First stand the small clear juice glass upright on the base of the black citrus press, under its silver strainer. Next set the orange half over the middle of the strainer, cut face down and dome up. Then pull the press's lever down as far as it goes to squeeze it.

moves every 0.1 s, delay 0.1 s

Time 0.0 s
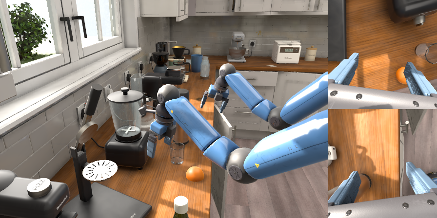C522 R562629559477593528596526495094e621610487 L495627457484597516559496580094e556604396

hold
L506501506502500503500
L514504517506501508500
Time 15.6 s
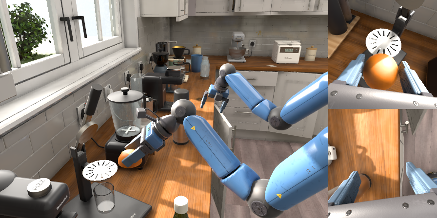C522 R562629559477593528596526495094e621610487 L470611421423564498497500600071e566618380

L485503499
L477504499
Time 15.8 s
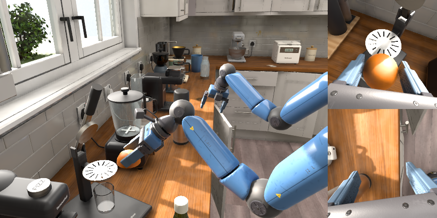C522 R562629559477593528596526495094e621610487 L468612421423564498497500600071e566618380

L472505499
L469506499
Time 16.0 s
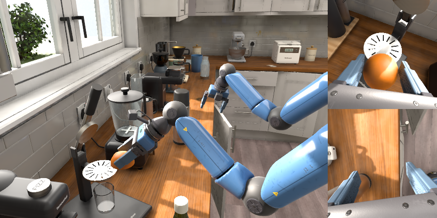C522 R562629559477593528596526495094e621610487 L463613421423564498497500600071e563616380

L468506499
L470506499501501500500
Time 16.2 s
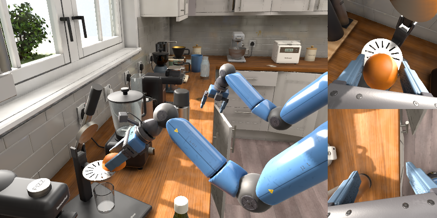C522 R562629559477593528596526495094e621610487 L455615421423564498497501600071e560614381

L475507499
L483508499
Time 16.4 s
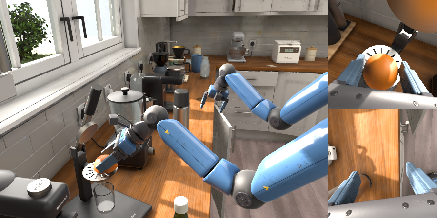C522 R562629559477593528596526495094e621610487 L449616421424564498498500600071e556612381

L493507499
L499505500
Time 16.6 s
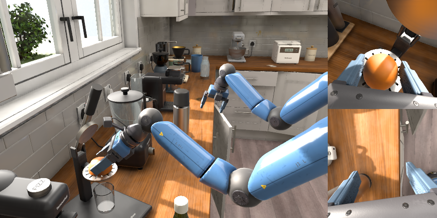C522 R562629559477593528596526495094e621610487 L446618421424564499498500600071e553610381

L501502500
hold
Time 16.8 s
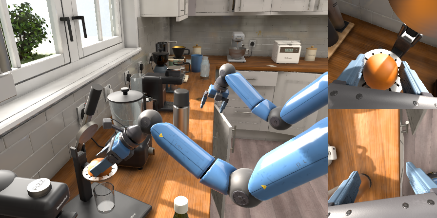C522 R562629559477593528596526495094e620610487 L445619421423564499498500600071e553610381

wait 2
L500502500500500500522
hold
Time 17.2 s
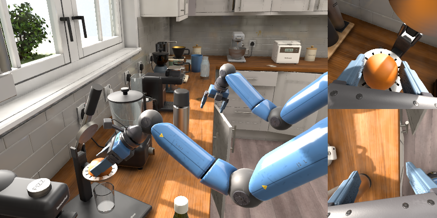C522 R562629559477593528596526495094e621610487 L446619421423564499498500600071e554610381

hold
hold
L500502500500500499500
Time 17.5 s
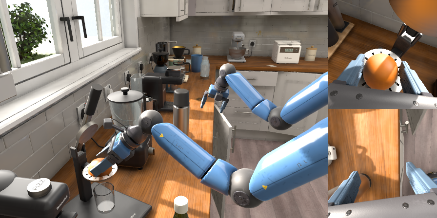C522 R562629559477593528596526495094e621610487 L446619421423564499498500600071e554610381

hold
hold
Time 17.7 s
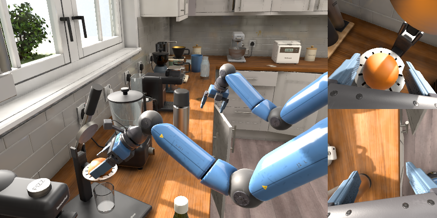C522 R562629559477593528596526495094e621610487 L446620421423564499498500600088e554610381

hold
L508497500
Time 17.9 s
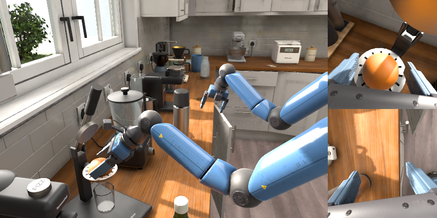C522 R562629559477593528596526495094e620610487 L446620421424564499498500600093e554610381

L520495500
L532493500
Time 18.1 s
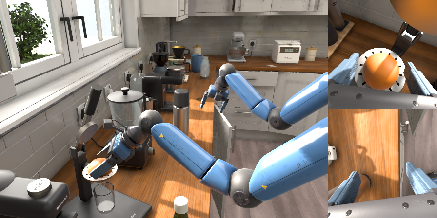C522 R562629559477593528596526495094e620610487 L447619421424564499498500600093e554611381

L540490501
L543486502501498500500
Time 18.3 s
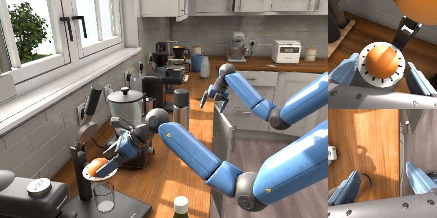C522 R562629559477593528596526495094e620610487 L453618421423564499498500600093e558614380

L541480502502495501500
L531474502504491502500
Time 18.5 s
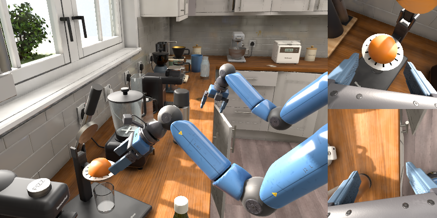C522 R562629559477593528596526495094e620610487 L463615421423564499497499600093e563616380

L515470503506487502500
L501467504507485502500
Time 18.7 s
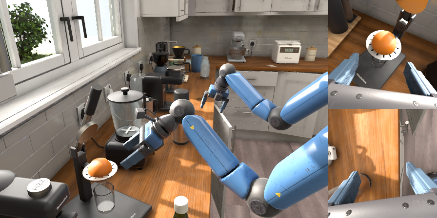C522 R562629559477593528596526495094e620610487 L470609421423563496491496600093e566617381

L493468504507484502500
L491469503507484503500
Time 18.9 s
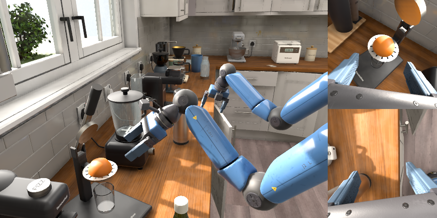C522 R562629559477593528596526495094e621610487 L471602422422562490480491598093e563614385

L491469503508485503500
L492469502508485503500
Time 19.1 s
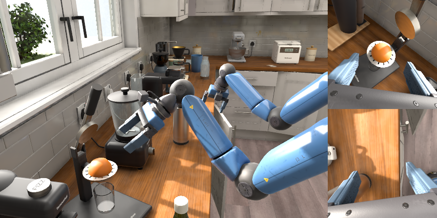C522 R562629559477593528596526495094e620610487 L469596423423561484469485594093e560610390

L492469502507484503500
L492470502507485503500
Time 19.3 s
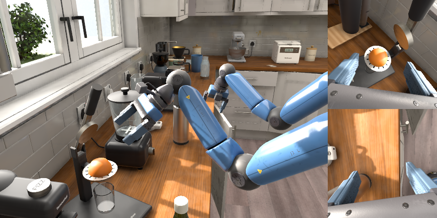C522 R562629559477593528596526495094e620610487 L467589423423561479459478588093e556605394

L492470503508485503500
L492470503508484503500
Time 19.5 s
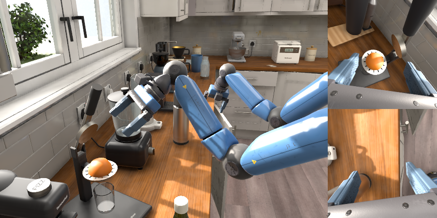C522 R562629559477593528596526495094e620610487 L465582424425560473449473582093e552600398

L492469503507484503500
L493469503507485503500
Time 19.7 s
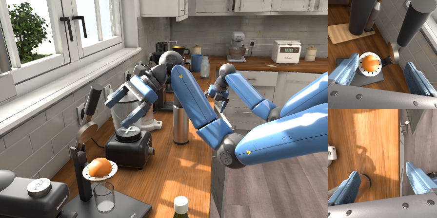C522 R562629559477593528596526495094e621610487 L463576425427561468440467573093e549593402

L493469503508485503500
L493470503508486503500
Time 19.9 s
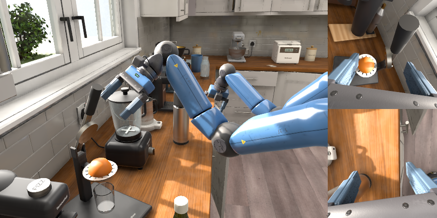C522 R562629559477593528596526495094e620610487 L462569425430561463433462563093e546586405

L493472502507487503500
L495480501505490502500
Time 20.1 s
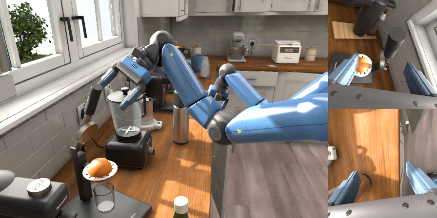C522 R562629559477593528596526495094e620610487 L460562426433562459427456553093e542578408

L498490500
L500497500500499500500
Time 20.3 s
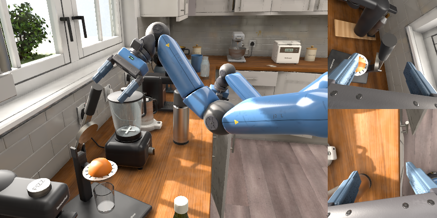C522 R562629559477593528596526495094e621610487 L459558427436563456424453545093e540572410

hold
hold
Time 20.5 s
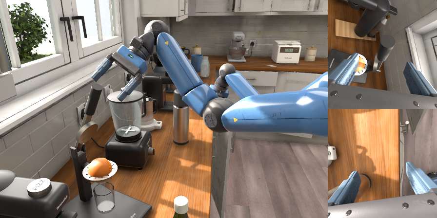C522 R562629559477593528596526495094e621610487 L459557427436563455423453544093e540571410

L495502492500500500462
L489503485
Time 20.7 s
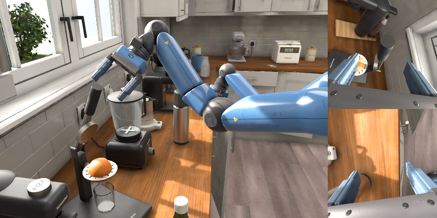C522 R562629559477593528596526495094e621610487 L459557427436563455423453544093e540571410

L485503479
L484503478500501500500
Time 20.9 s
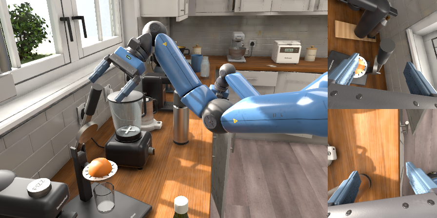C522 R562629559477593528596526494094e621610487 L456558424436563455423453544093e539572408

L484503479
L488502482
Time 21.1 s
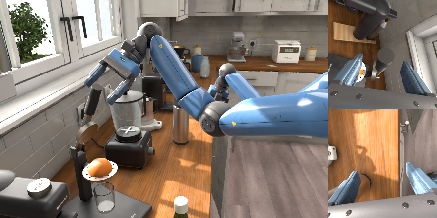C522 R562629559477593528596526495094e621610487 L453558419436563455423453544072e537573405

L494501490
hold
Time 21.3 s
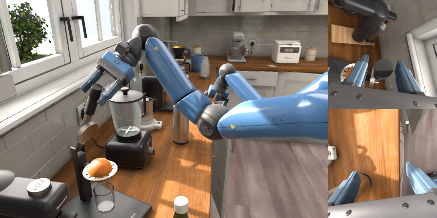C522 R562629559477593528596526495094e620610487 L450559415436563456424453544055e535574403

hold
hold
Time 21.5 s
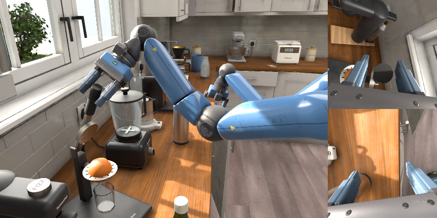C522 R562629559477593528596526495094e620610487 L449559414436563456424453544055e535574402

hold
L500500499500500500475
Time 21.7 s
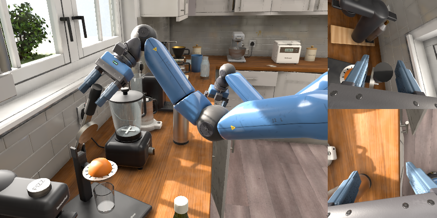C522 R562629559477593528596526494094e621610487 L449559414436563456424453545055e535574403

hold
L500499499
